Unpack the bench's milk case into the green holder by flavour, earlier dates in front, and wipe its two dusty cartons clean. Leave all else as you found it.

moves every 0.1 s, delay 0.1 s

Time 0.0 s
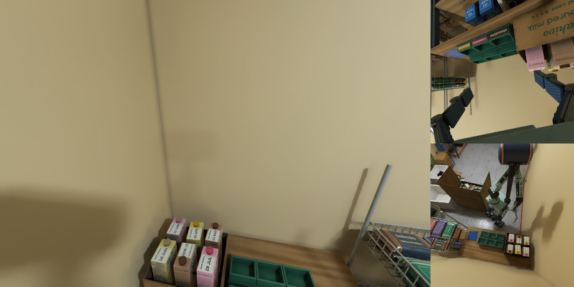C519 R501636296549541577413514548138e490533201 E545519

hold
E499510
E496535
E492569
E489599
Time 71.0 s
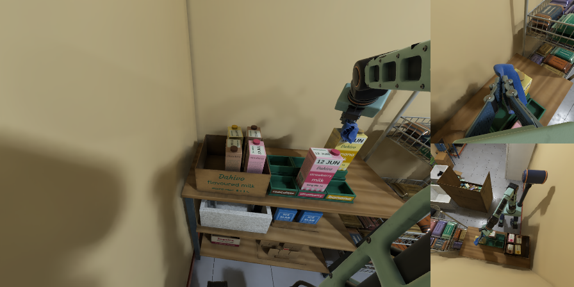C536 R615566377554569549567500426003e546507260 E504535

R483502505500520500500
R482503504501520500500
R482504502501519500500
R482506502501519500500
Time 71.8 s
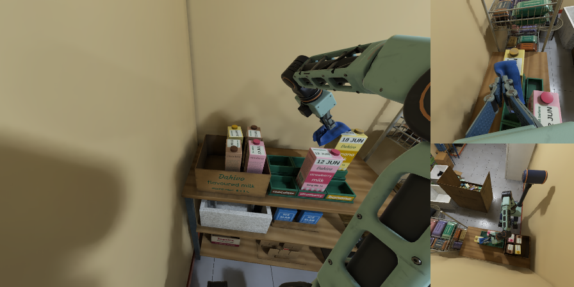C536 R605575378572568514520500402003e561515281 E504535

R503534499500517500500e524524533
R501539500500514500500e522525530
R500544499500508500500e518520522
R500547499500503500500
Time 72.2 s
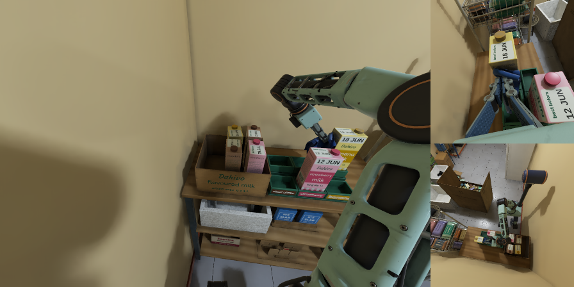C536 R605591377573568499499500400003e571525293 E504535

R500544499
R500535500e517515508
R500508500e512508501
R500482500
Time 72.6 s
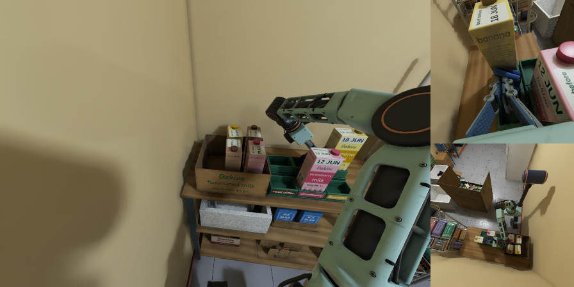C536 R606604377573568499499500400003e576530296 E504535

R499462500
R501455500
R500451500500499500500
R499451501500496499500
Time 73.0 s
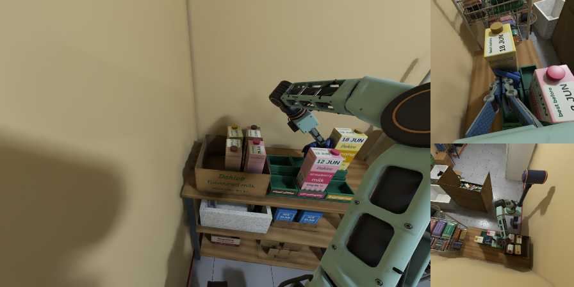C536 R605583377573569500500500400003e573526292 E504535

R499453501500491499500
R499457501500485499500
R503462499500482499500
R509468498500482499500
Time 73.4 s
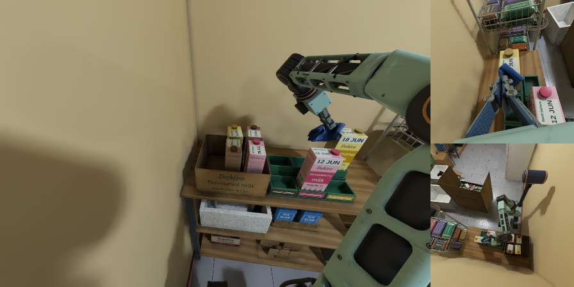C536 R606565377572568517523500403003e569518281 E504535

R518476496500482499500
R524484494501482499500
R528491492501481499500e495490459
R529496492500482500500e499494464
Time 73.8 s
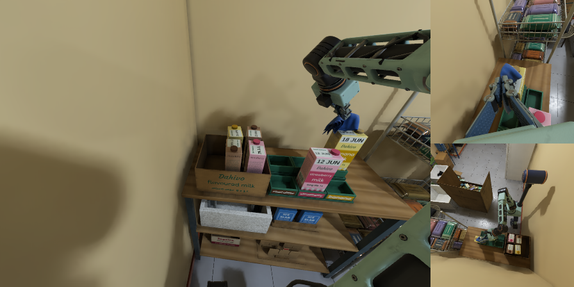C536 R615559375566566534545500411003e567513264 E504535

R530502492500483500500
R529509492500485499500
R520516494500488499500
R510518497500491500500
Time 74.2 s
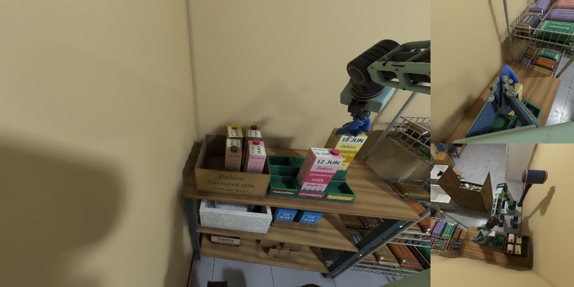C536 R626563373558566548564500423003e573515252 E504535

R504512499
R502505499500499500500
hold
hold
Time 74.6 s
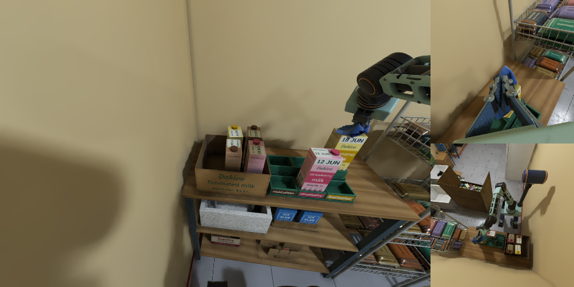C536 R627566372556566551567500426003e575516250 E504535

hold
R502500500
R510502499
R511503499
R495503501
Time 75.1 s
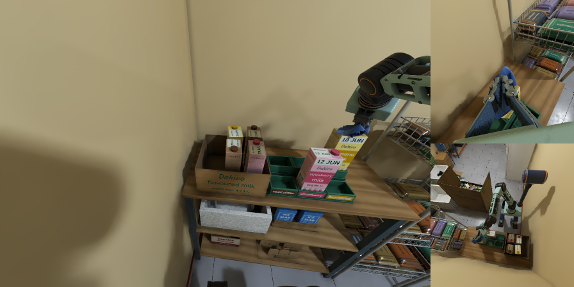C536 R630566372556566550567500426003e576517250 E504535

R485502501
R500501500
R514501498500499500500
R501502500500496501500
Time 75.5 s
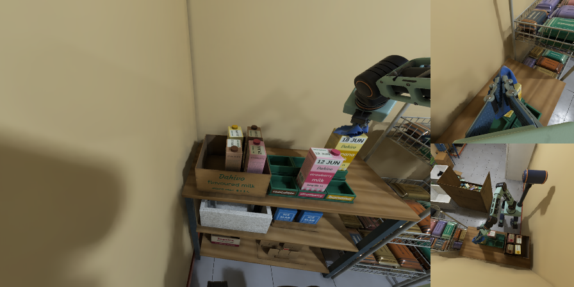C536 R629567372556566550567500426003e576516250 E504535

R481501502500494500500
R472502504500492500500
R475503507500490500500
R483504514500489500500
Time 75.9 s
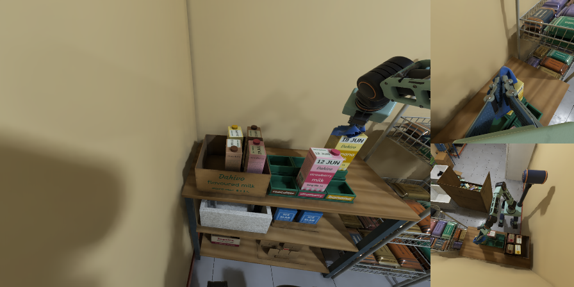C536 R622567373551566556574500433003e575516246 E504535

R488506517500490500500
R485506508500494500500
R482503494
R486501481
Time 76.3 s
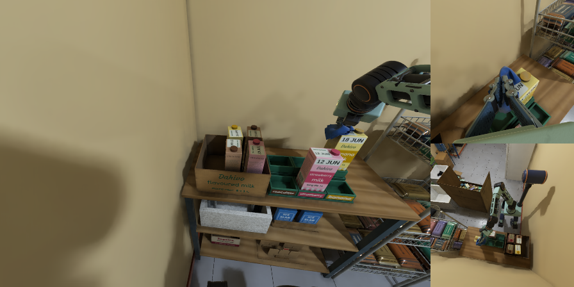C536 R615569377544565561581500442003e576517246 E504535

R497501476
R510501480
R518501490499500501500
R520502505
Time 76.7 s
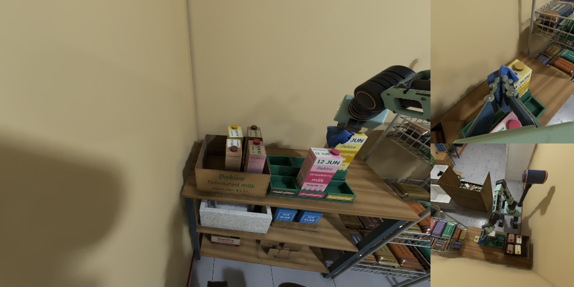C536 R617569369544565561581500442003e576518238 E504535

R514502518
R502501525
R492500521
R484500509
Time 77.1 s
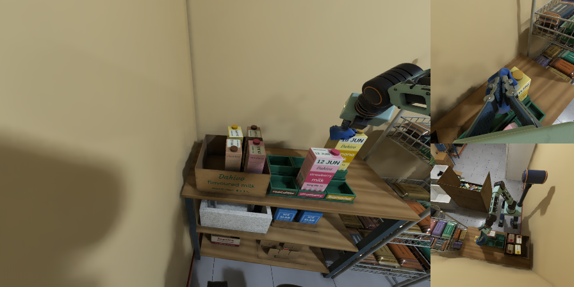C536 R619570376544566561581500441003e577517247 E504535

R481501495
R487501482
R497501476
R509501479
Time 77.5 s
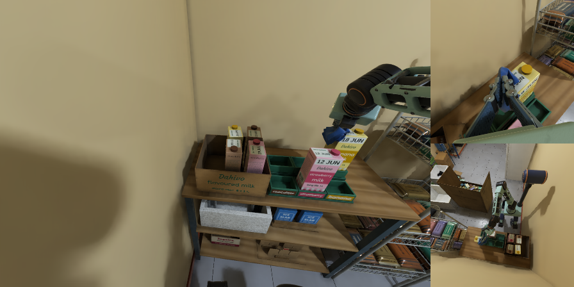C536 R613570373545565561581500441003e573515241 E504535

R517502490
R519502506
R514501518
R503501525
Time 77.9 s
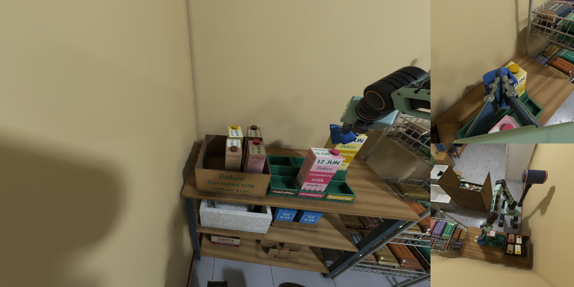C536 R619570371544566561581500442003e577517243 E504535

R492501522
R483501511
R481501496
R487501482
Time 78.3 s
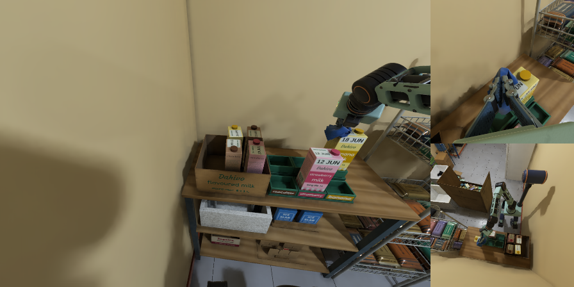C536 R615570377544566561581500441003e573515247 E504535

R497501476
R509501479
R517502490
R518502506
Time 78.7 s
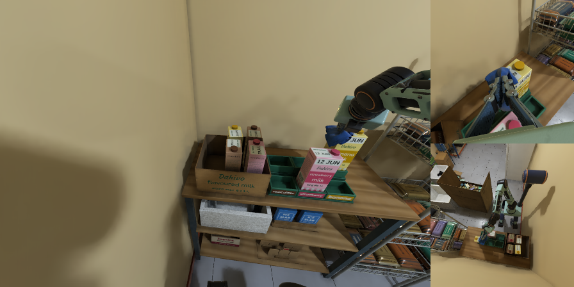C536 R615570369544565561581500442003e573516239 E504535

R514502518
R503502525
R492501522
R483501511
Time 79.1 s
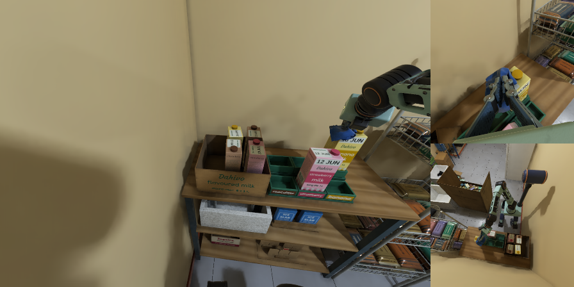C536 R619570376544566561581500441003e574516248 E504535

R481501497
R487501482
R496501476
R509501479
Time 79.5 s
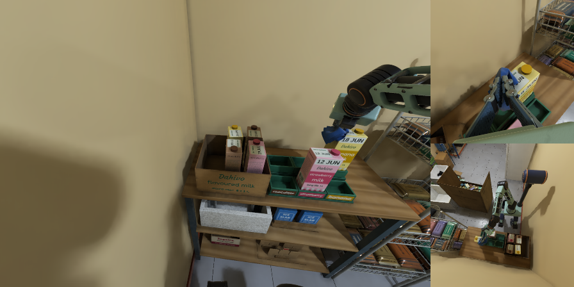C536 R613570373545565561581500441003e569514242 E504535

R517502490
R519502506
R514502519
R503502526
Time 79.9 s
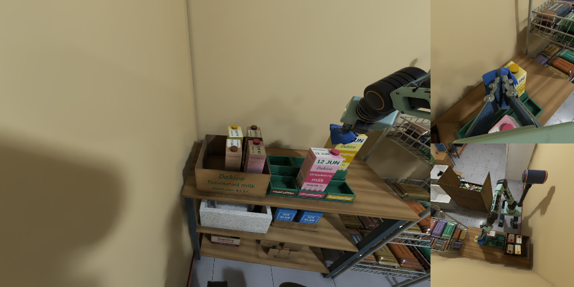C536 R619570371544566561581500442003e573515243 E504535

R492501523
R483501511
R481501496
R486501482
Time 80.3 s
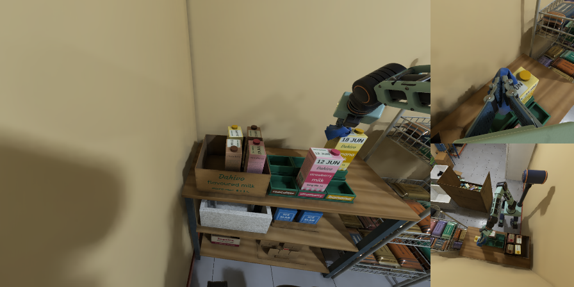C536 R615570377544566561581500441003e569513247 E504535

R496501476
R509501479
R517502490
R518502506
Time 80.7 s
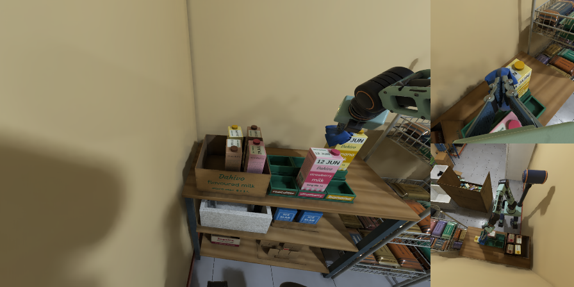C536 R616570369544565561581500442003e570514240 E504535

R514502518
R503502525
R492501522
R483501511
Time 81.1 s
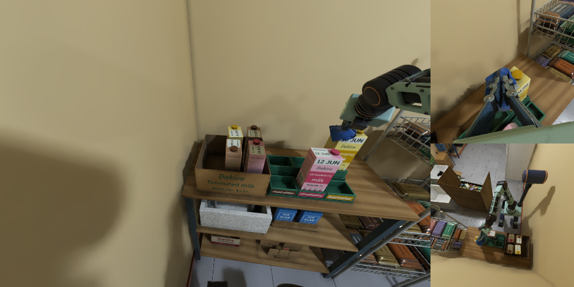C536 R619570376544566561581500442003e571514248 E504535

R481501501
R488501497
R496501499
hold
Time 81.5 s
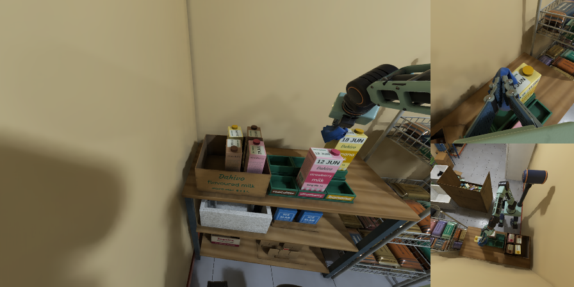C536 R613570377544566561581500441003e567512248 E504535

hold
hold
R502483499
R507467498
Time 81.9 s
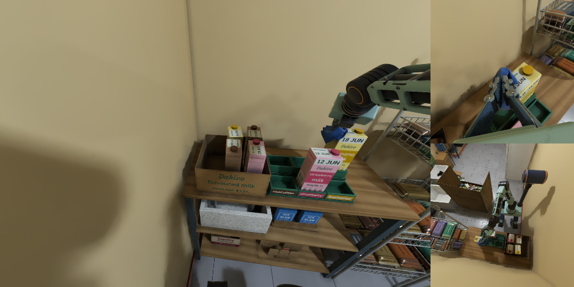C536 R613570377544566561581500441003e568513247 E504535

R516464494500499500500
R527471493500498500500
R540482489500497500500e531516491
R549492487500496500500e537521489
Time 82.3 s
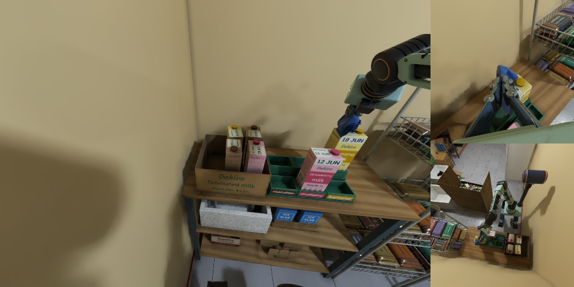C536 R622556374542566562582500443003e577517244 E504535

R553501485500495500500e537524489
R550510485500495500500e534526489
R542524486500494499500
R536537486500494499500
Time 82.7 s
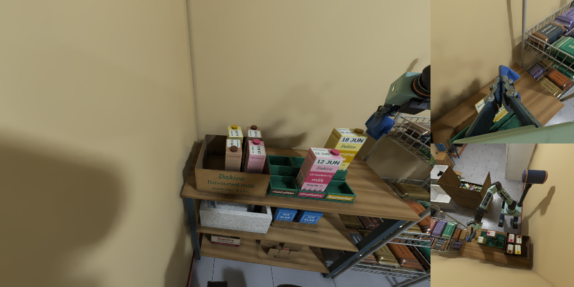C536 R644558368537567565587500450003e592528239 E504535

R527546487500494500500
R520550488499493500500
R516554489499493500500
R513553490499493501500
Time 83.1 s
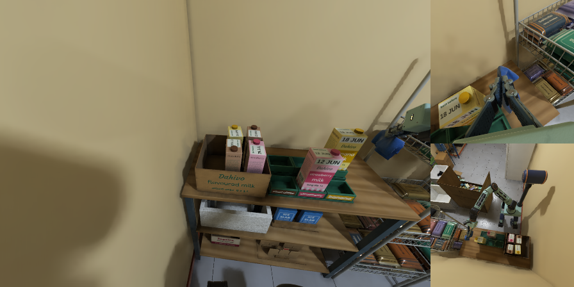C536 R655578362531567568591499459003e602540232 E504535

R511555490499493501500e522534487
R510556491499493500500e521536488
R509555493500494500500
R508556493499494500500
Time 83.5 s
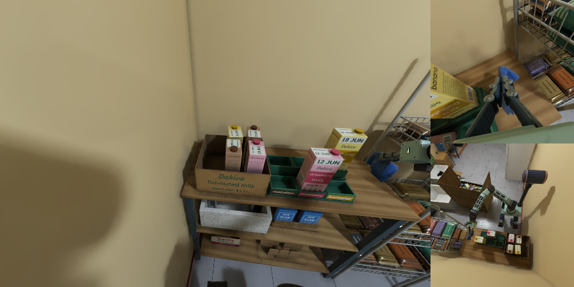C536 R660602358523568570595500469003e611555228 E504535

R506556494499495501500
R504553495500495500500
R502543497500496500500
R501533497e504509502
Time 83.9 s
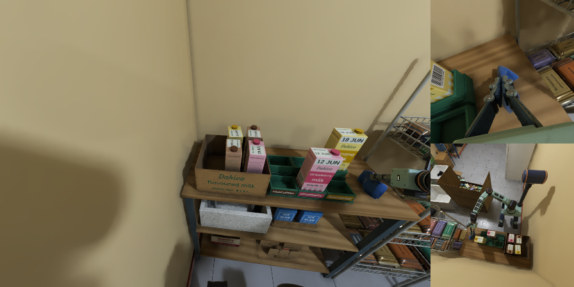C536 R663625356518568571597500476003e616568226 E504535

R500518499e500497504
hold
hold
hold
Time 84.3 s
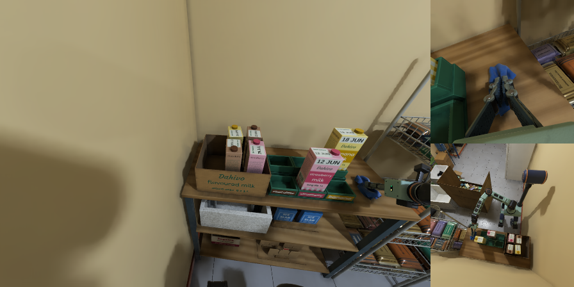C536 R663631356517568571597500477003e616567227 E504535

R500501500499500500540
R500501500499500500540
R500501500500500500540
R500500500500500500540
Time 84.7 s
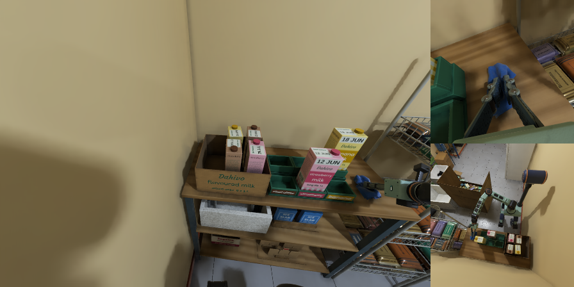C536 R663631356517568571597500476028e616567227 E504535

R500500500500500500538
hold
hold
hold
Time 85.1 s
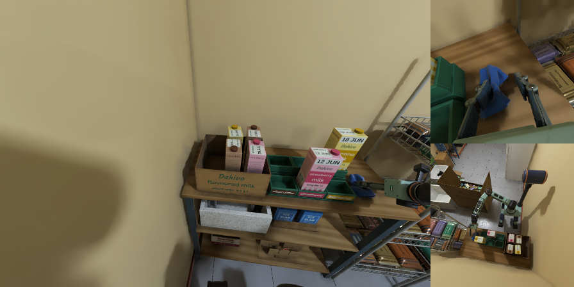C536 R663631356517568571597500476060e616567227 E504535

R500497500
R500484498
R499470495500500500525
R496458489
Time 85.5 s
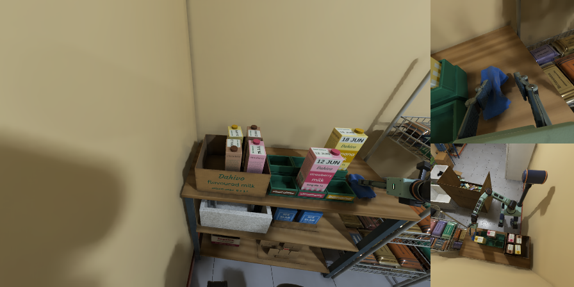C536 R663625355517568571597500476062e615564225 E504535

R492452484
R489452477
R487457473
R487465473
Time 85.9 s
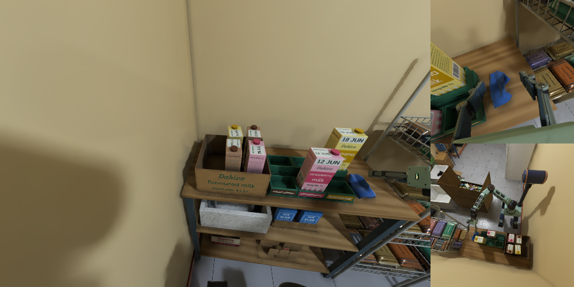C536 R658605345518568571597499476085e607556217 E504535

R488473477
R493484486
hold
hold
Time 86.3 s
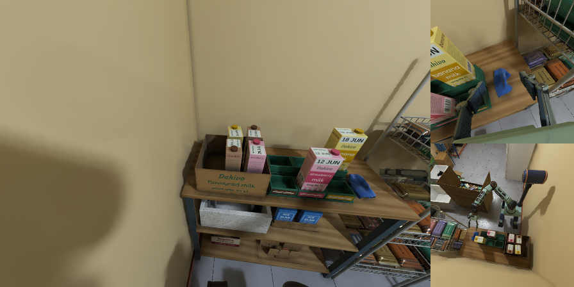C536 R655597339517568571597500477085e602553211 E504535

hold
R493487501e498497499
R486473501500500500485
R474465502500499500500
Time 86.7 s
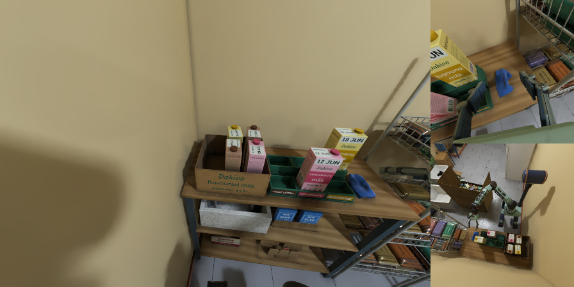C536 R651590339517568571597500477080e601552211 E504535

R464466503
R458469504500499500500
R455473504500498500500
R453477505e483486495
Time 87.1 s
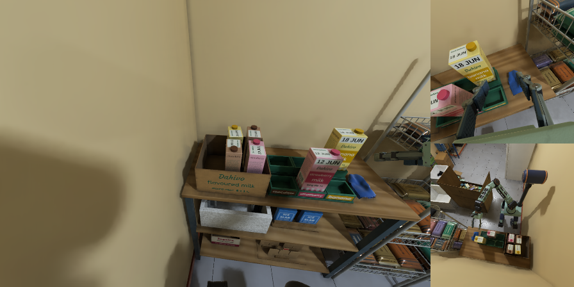C536 R632577341516568571598499479070e592542209 E504535

R451479505500498501500e483487496
R450481505500497501500e482486496
R449484505e483487497
R448487506500497501500
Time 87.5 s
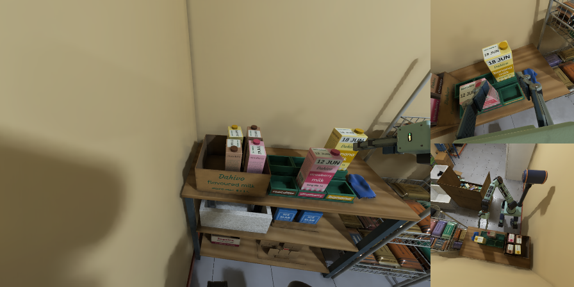C536 R610570342514568572598500481070e584535207 E504535

R447488506500497500500
R448490506500497500500
R446491506500497501500e487492500
R448492506501497501500e490493501
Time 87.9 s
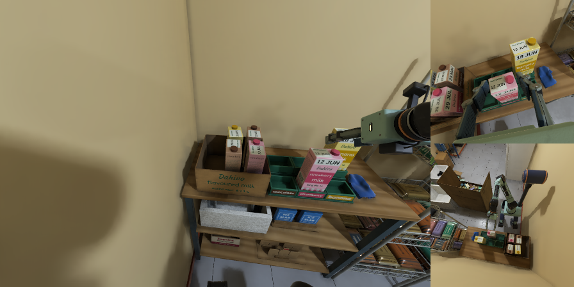C536 R590566344512569572599499484070e576530207 E504535

R447492505501497501500e488492502
R447494505500497501500e488490504
R446496506500497501500e489490507
R446497506500497500500e488490508
